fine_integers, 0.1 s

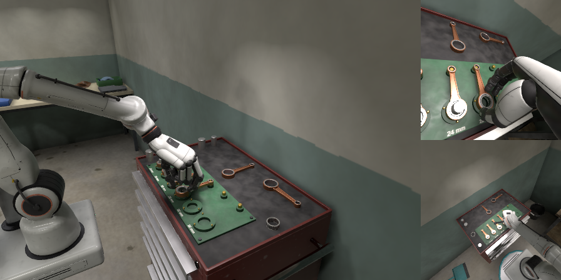R 470 -101 56, 0 2 -100, 77 -64 -1, 42, tips 21 35 177, 34 98 178, 9 99 177, -14 57 93, -31 56 84. Base. Camera 197 -810 562, 44 80 -41, 87 -48 -1
47013,-10144,5613,-28319,-13228,-91,4234,2143,3465,17687,3407,9784,17817,872,9873,17749,-1439,5742,9345,-3089,5609,8355,0,0,0

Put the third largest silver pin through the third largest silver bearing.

47647,-9610,7272,-28323,-13233,-103,4028,2155,3720,17688,3405,9589,17816,871,9669,17801,-1443,5762,9344,-2991,5517,8419,1,-3,2
